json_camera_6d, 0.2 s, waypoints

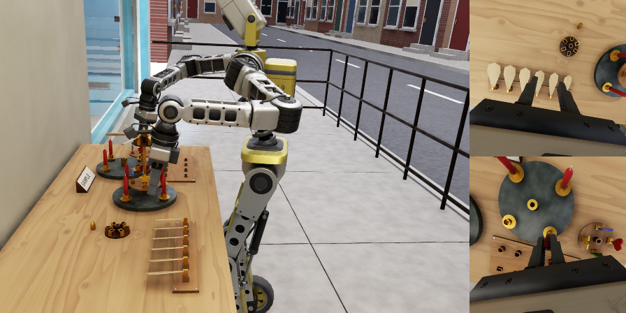R -369 -66 1670, -22 95 20, -56 -29 78, 12. L -209 76 1090, -26 92 30, -6 -32 94, 40. Base. Camera 610, 5 -94 -33
{"right": {"position": [-0.369, -0.066, 1.670], "rotation": [-0.800, -0.056, -0.598, -0.559, -0.292, 0.776], "gripper": 0.012}, "left": {"position": [-0.209, 0.076, 1.090], "rotation": [-0.964, -0.229, -0.137, -0.058, -0.323, 0.945], "gripper": 0.040}, "base": [0.000, 0.000, 0.000]}

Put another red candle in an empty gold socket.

{"right": {"position": [-0.372, -0.061, 1.674], "rotation": [-0.797, -0.061, -0.601, -0.559, -0.303, 0.772], "gripper": 0.008}, "left": {"position": [-0.209, 0.076, 1.090], "rotation": [-0.964, -0.229, -0.137, -0.058, -0.323, 0.945], "gripper": 0.040}, "base": [0.000, 0.000, 0.000]}
